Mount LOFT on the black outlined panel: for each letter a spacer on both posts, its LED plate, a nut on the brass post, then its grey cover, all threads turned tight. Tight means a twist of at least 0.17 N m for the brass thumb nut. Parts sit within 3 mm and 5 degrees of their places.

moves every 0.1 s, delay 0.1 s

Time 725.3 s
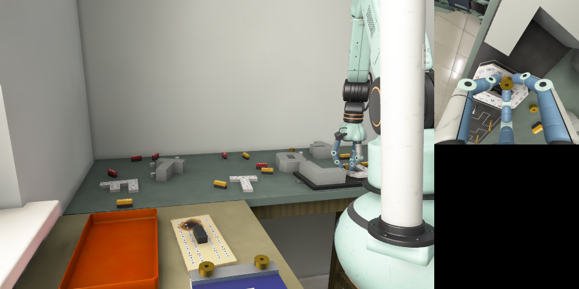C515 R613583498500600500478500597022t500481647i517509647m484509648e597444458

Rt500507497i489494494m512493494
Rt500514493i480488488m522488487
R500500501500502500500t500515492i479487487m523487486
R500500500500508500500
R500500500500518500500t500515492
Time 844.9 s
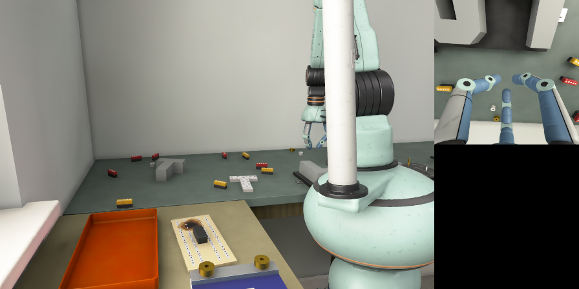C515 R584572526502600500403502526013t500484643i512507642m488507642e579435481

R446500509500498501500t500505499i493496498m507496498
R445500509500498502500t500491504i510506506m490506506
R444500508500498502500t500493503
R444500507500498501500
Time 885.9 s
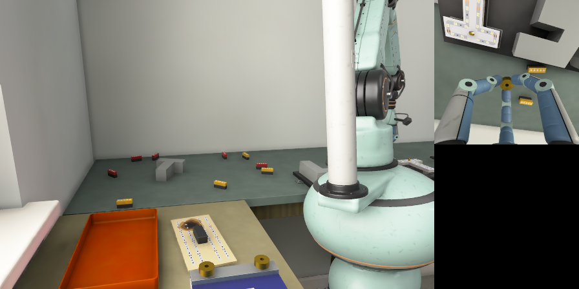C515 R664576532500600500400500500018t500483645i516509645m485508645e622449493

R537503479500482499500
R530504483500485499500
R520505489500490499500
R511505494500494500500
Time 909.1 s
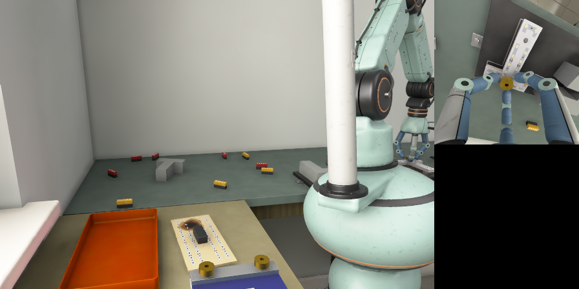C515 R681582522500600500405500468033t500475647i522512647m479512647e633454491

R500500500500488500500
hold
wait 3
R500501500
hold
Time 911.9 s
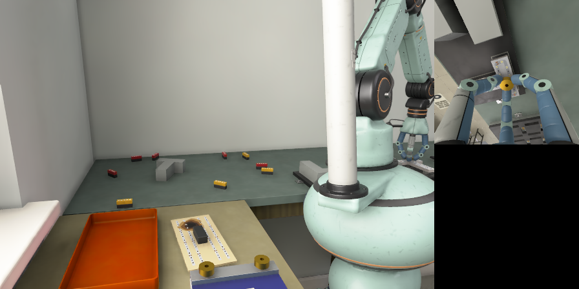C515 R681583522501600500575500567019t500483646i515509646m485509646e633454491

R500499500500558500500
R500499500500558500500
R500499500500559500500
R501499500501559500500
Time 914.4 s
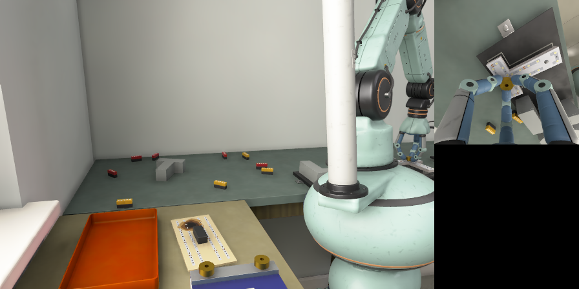C515 R681583522500600500426500433019t500483646i515509646m484509646e633454491

R500498500500469500500t500499500i501500500m499501500
R500498500500451499500t500497500i503501500m498502500
R499499500500442499500t500495499i505502499m497503499
R499500500500440500500t500494500i505502500m497503500
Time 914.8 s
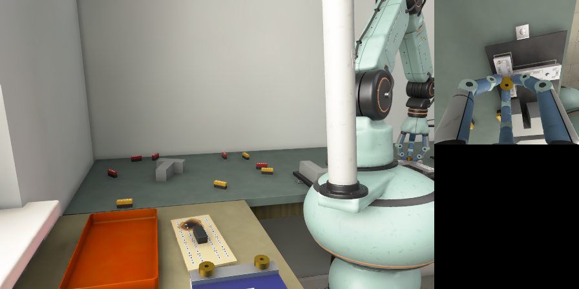C515 R681582522501600500482500402026t500479646i517511646m481510647e632454491

R500501500500439500500t500496500m497502500
R501501500500440500500
R500500500500440500500i501500500
R500500500500440500500
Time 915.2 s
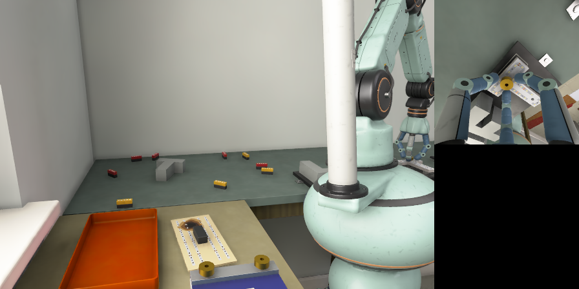C515 R681582522500600500558500418033t500475646i521513647m479512647e633454491

R500500500500440500500
R500500500500440500500
R500500500500439500500
R500500500500439500500
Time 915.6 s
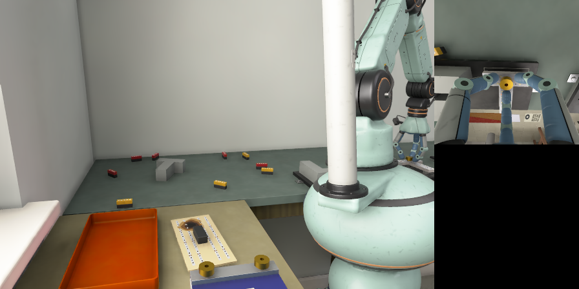C515 R681582522500600500600500494033t500475646i521512646m479512647e633454491

R500500500500441500500
R500500500500440500500
R500500500500440499500
R500500500500440499500
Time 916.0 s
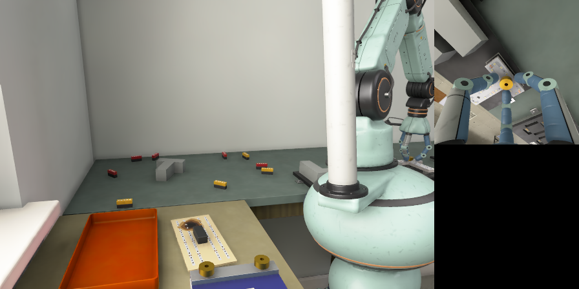C515 R681582522500600500567500574033t500475646i521512646m479512647e633454491

R500500500500439500500
R500500500499440500500
R500500500500440500500
R500500500500440500500
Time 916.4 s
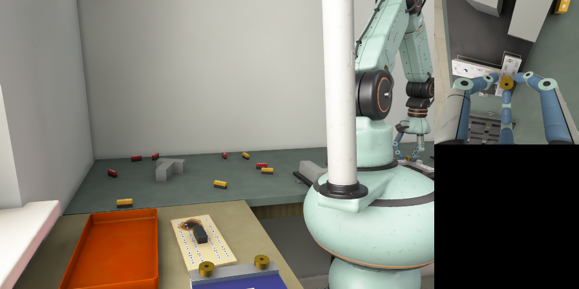C515 R681582522500600500483500599033t500475646i521512646m479512647e633454491

R500500500500440500500
R500500500500440500500
R500500500500439500500
R500500500500439499500
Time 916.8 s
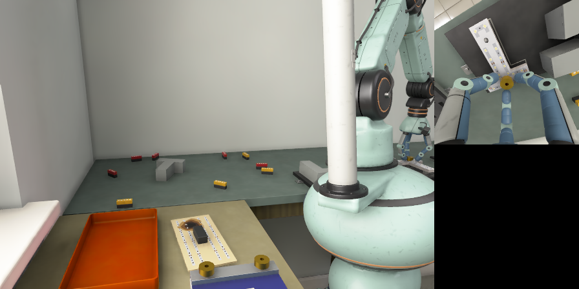C515 R681582522500600500412500548033t500475646i521512646m479512647e633454491

R499500500500440499500
R499500500500445500500
R500500500500466500500
hold
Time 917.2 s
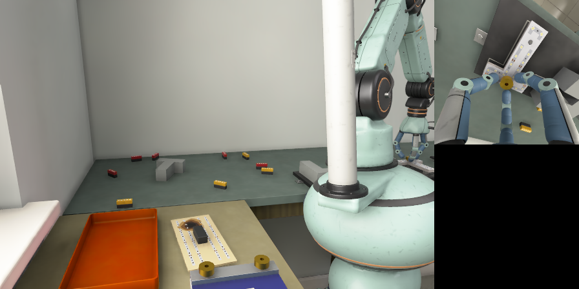C515 R681582522500600500405500468033t500475646i521512646m479512647e633454491

R500500500500498500500
hold
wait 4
R500501500
hold
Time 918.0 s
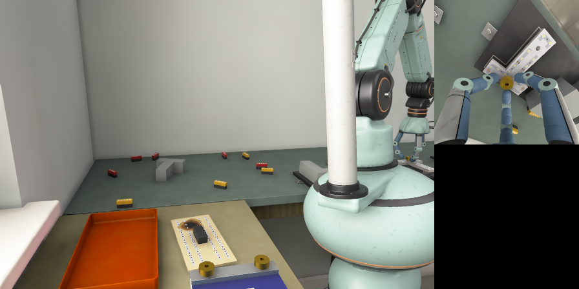C515 R681582522500600500407500463033t500475646i521512646m479512647e633454491

hold
hold
R500500500500501500500t500505500i496498500m505498500
hold
R500500500500503500500t500505500i496498500m505497500
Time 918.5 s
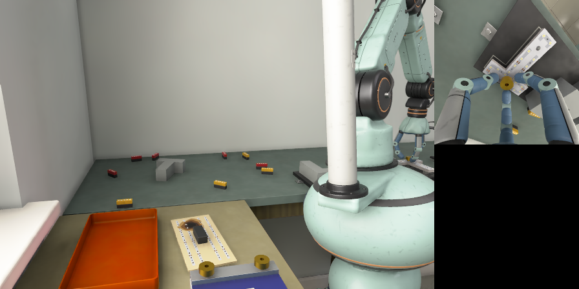C515 R681583522500600500407500464029t500478646i520511646m481511647e633454491

R500500500500506500500t500505500i496497500m505497500
R500500500500514500500t500505500i496497500m505497500
R500500500500524500500t500501500i499499500m501499500
R500500499500539500500t500504498i494497497m506496497
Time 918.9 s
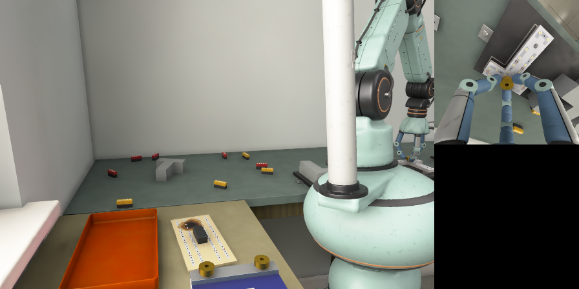C515 R681582523500600500402500480021t500482647i517509647m485510648e633454491

R500501499500551500500t500508495i488495493m511493493
R500501500500558500500t500511494i486493492m514491491
R500500500500558500500
R500499500500558500500i488494494
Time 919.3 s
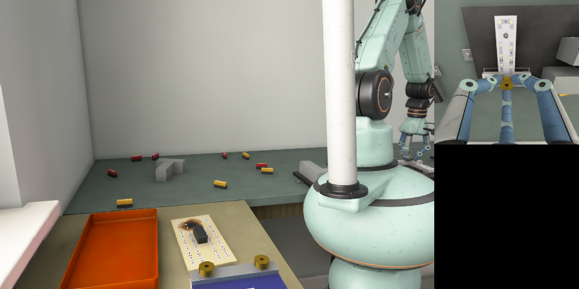C515 R681583522501600500415500553019t500482646i516509646m486509646e633454491

R500499500500558500500m513492493
R500499500500559500500
R500499500500559500500
R500499500501558500500
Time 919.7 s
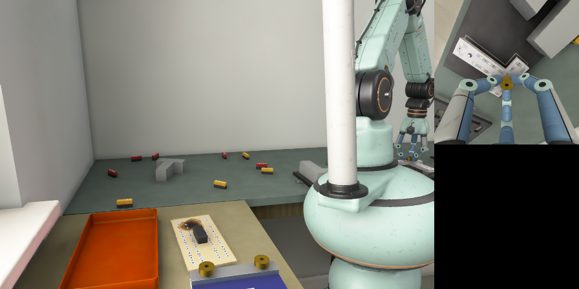C515 R681583522501600500486501599019t500482646i516509646m486509646e633454491

R500499500501559500500
R500499500500558501500
R500499500500559501500
R500499500500558500500
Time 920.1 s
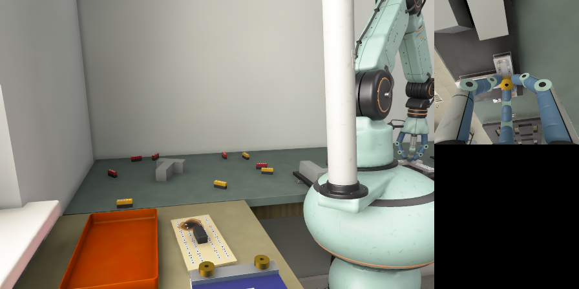C515 R681583522500600500567500574019t500482646i516509646m486509646e633454491

R500499500500559500500
R500499500500558500500i487494494m512491493
R500499500500557500500
R500499501500559500500
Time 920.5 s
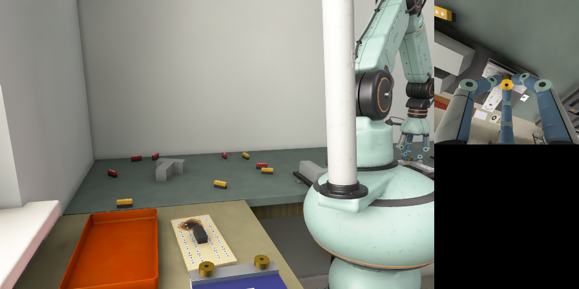C515 R681583522500600500600500496019t500482646i516509646m485508646e633454491

R500499501500558500500
R500499500500558500500
R500499500500559500500
R500499500500558500500
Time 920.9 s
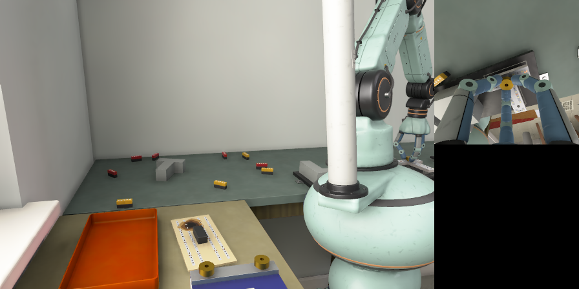C515 R681583522500600500562500422019t500482646i515509646m485508646e633454491

R500499500500559499500
R500499500500558499500
R500499500500558500500
R500499500500559500500
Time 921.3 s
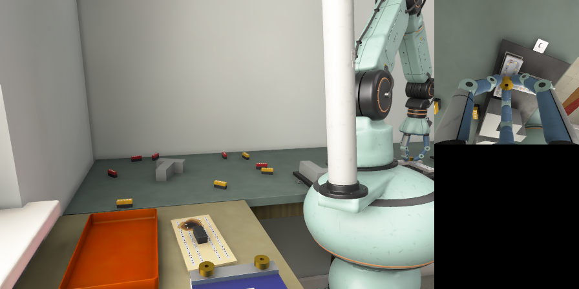C515 R681583522501600500480500402019t500482646i515509646m485508646e633454491

R500499500500555500500
R500499500500535500500
hold
R500499500500502500500t500510496i489493494m514492492
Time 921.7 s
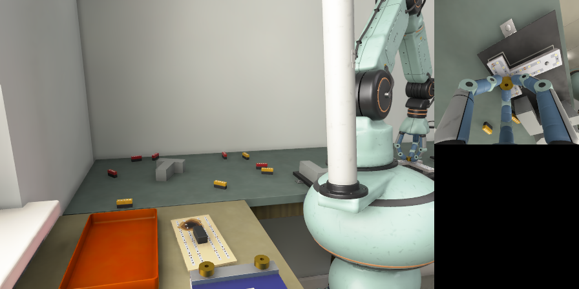C515 R681583522500600500425500433019t500482646i515509646m485508646e633454491

hold
Rt500508497i491495496m511494495
R500499500500499500500t500503499i497498499m504498499
R501499500500498500500t500499500i501501500m499500500
R500499500500495500500t500497500i502502500m497501500
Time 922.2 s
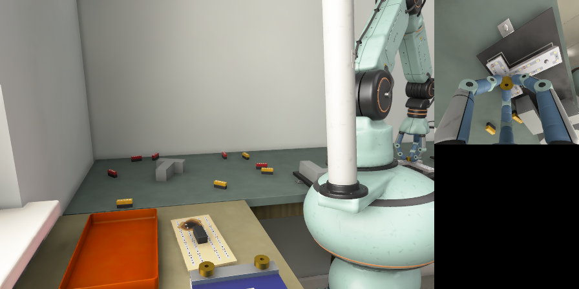C515 R681583522500600500426500433020t500482646i516510647m484509647e633454491

R500500500500488500500t500495499i504502499m496502499
R500500500500472500500
R500500500500456500500t500498500i503501500m497502500
R500500500500449500500t500499500
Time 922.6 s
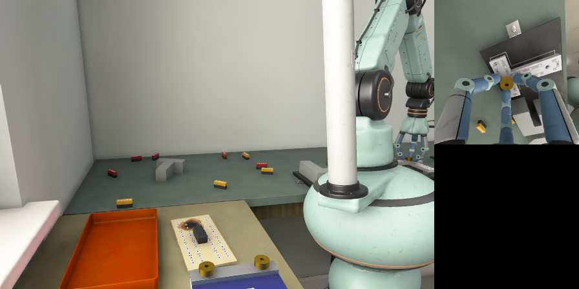C515 R681582522500600500450500414029t500477646i519512646m480511646e633454491

R500500500500448500500t500499501m499501500
R500500500500447500500
R500500500500448500500
R500500500500447500500
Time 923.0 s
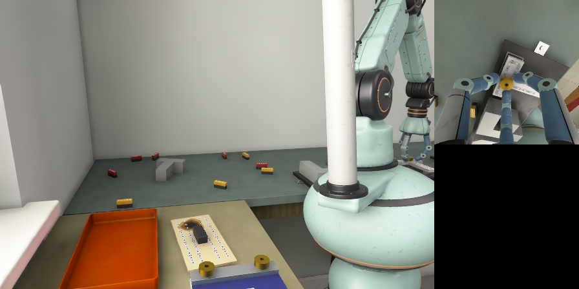C515 R681582522500600500526500403031t500476647i520512646m479512646e633454491

R500501500500447500500i501500500
R500501500500447500500
R500500500500447500500
R500499500500446500500
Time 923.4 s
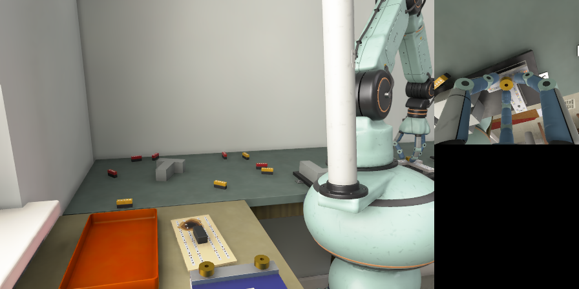C515 R681583522500600500587499450032t500476647i521512646m479512646e633454491

R500500500500446500500
R500500500500447500500
R500500500500448500500
R500500500500446500500
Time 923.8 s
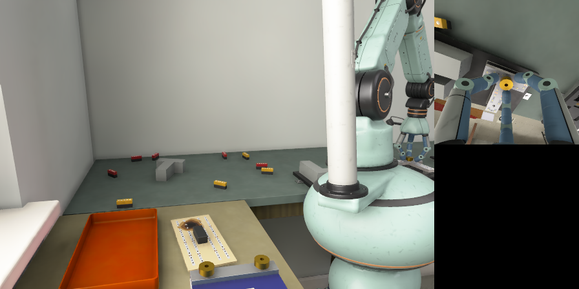C515 R681583522501600500596499527032t500476647i521512646m479512646e633454491

R500500500500450500500
R500500500500468500500
hold
hold
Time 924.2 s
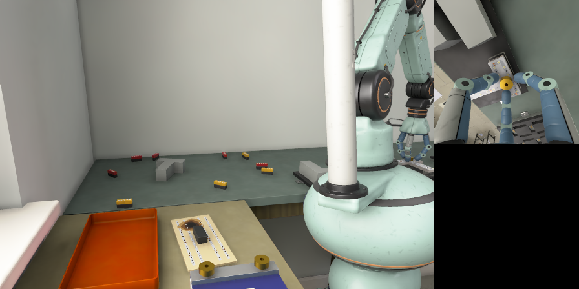C515 R681583522500600500566500575032t500476647i521512646m479512646e633454491

hold
Rt500505500i496498500m504498500
hold
Rt500505500m504498500
Rt500505500i496498500m504498500
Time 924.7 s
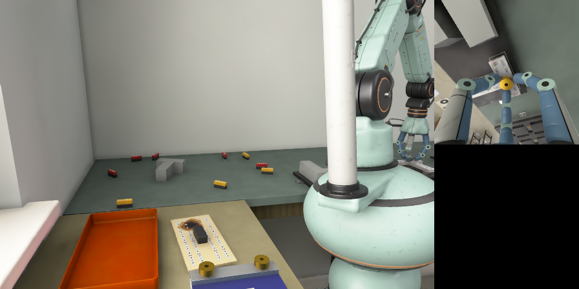C515 R681583522500600500566500575025t500480647i518510646m482510647e633454491

Rt500501500m504498500
Rt500500499i496498500m501500500
Rt500507497i495497497m506496497
Rt500516493i484491491m517490490
Rt500524488i475486483m526485482
Rt500524487i474484481m528484480
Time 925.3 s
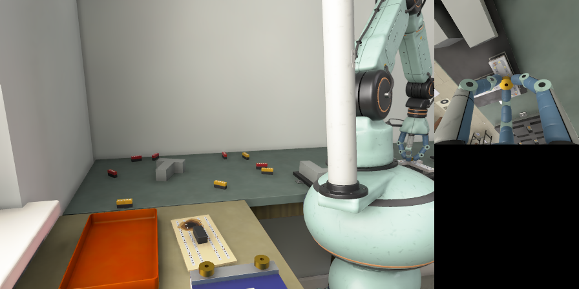C515 R681583522500600500566500575018t500483646i514509646m485508646e633454491

R500500500500504500500
R500500500500512500500
R500500500500526500500
R500500500500542500500
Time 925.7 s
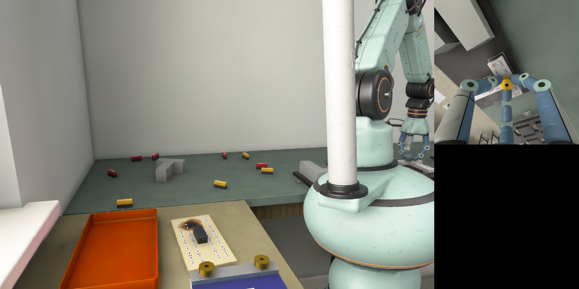C515 R681583522500600500580500560018t500483646i515508646m486509646e633454491

R500500500500552500500
R500500500500556500500
R500500500500552500500
R500500500500542500500i473486481m525482481
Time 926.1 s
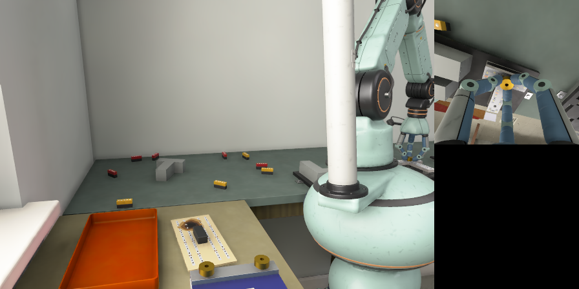C515 R681583522500600500599500487018t500483646i515507646m487510646e633454491

R500500500500532500500
R500500500500523500500
R500500500500517500500
R500500500500512500500
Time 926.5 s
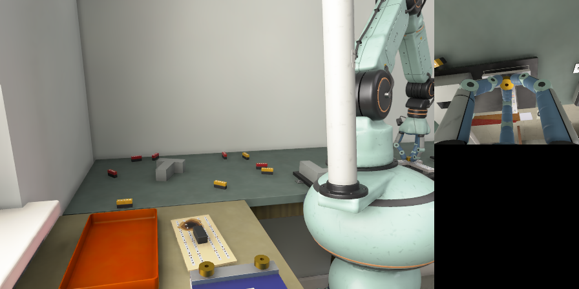C515 R681583522500600500587500451018t500483646i515507646m486509646e633454491

R500500500500510500500i472487481m524481481
R500500500500510500500
R500500500500510500500
R500500500500510500500
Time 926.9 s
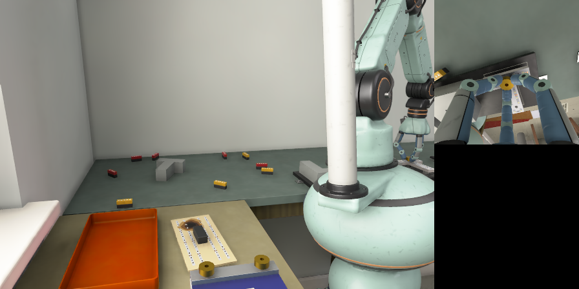C515 R681583522500600500579500438018t500483646i515508646m486509646e633454491

R500500500500510500500
R500500500500510500500
R500500500500510500500
R500500500500510500500
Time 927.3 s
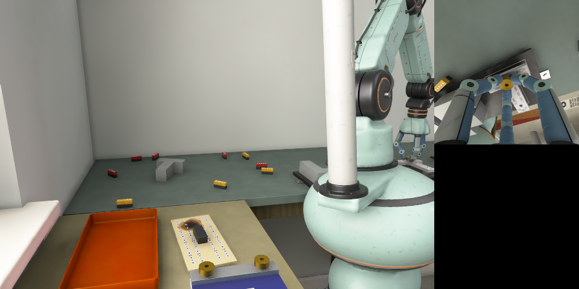C515 R681583522500600500569500427018t500483646i515508646m486509646e633454491

R500500500500510500500
R500500500500510500500
R500500500500510499500
R500500500500510499500
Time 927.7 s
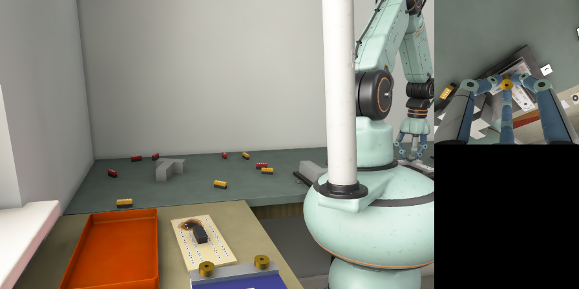C515 R681583522500600500557500418018t500483646i515508646m486509646e633454491

R500500500500510500500
R500500500500511500500i472488481m524480481
R500500500500511500500
R500500500500510500500
